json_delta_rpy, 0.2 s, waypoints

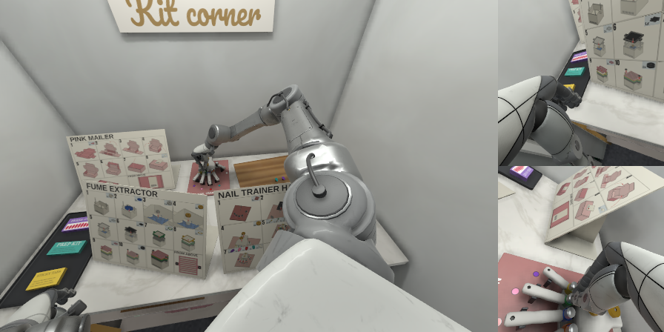R 689 -438 81, 0 0 -100, 92 39 0, 0, tips 17 43 134, 19 54 135, 7 49 68, -11 47 61. L 469 134 133, 0 0 -100, -100 0 0, 104, tips 9 10 133, 25 -112 135, 6 -113 135, -11 -113 131. Base. Head -53 41. Camera 106 -69 659, 45 -60 -66, -80 -61 0

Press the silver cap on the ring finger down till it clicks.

{"right": {"position": {"x": 0.1, "y": -0.3, "z": -15.3}, "rotation": {"roll": 0.0, "pitch": -0.1, "yaw": 0.0}, "thumb": {"thumb_x": 1.0, "thumb_y": 13.1, "thumb_z": -5.1}, "index": {"index_x": 0.8, "index_y": -12.3, "index_z": -4.5}, "middle": {"middle_x": 0.0, "middle_y": 0.1, "middle_z": 0.6}, "ring": {"ring_x": 0.0, "ring_y": 0.0, "ring_z": -0.1}}, "left": {"position": {"x": -0.3, "y": -0.4, "z": 0.0}}, "base": {"forward": -0.1, "left": 0.1, "turn_left": 0.0}, "head": {"pan": 0.1, "tilt": 0.0}}
